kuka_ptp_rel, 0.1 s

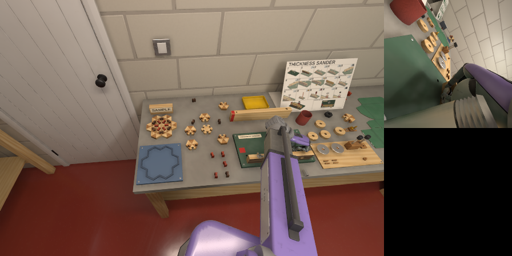R joints 0 74 123 -59 -82 78, 631 -169 43, -26 -39 -88, 35 -89 29, 0, tips 15 36 120, 16 63 122, 6 33 80, -8 29 72, -16 31 63. Torso joints 699. Base. Camera 26 197 831, 57 20 -80, 33 -94 0

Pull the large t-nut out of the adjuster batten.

PTP_REL {A1 2.67, A2 1.85, A3 11.8, A4 8.58, A5 -1.98, A6 -7.58}
SET_thumb({thumb_x 1.1, thumb_y 3.5, thumb_z -2.3})
SET_index({index_x 1.0, index_y -3.8, index_z -2.0})
SET_middle({middle_x 0.0, middle_y -0.5, middle_z -1.4})
SET_ring({ring_x 0.1, ring_y -0.4, ring_z -1.2})
SET_little({little_x -0.7, little_y -0.4, little_z -1.4})
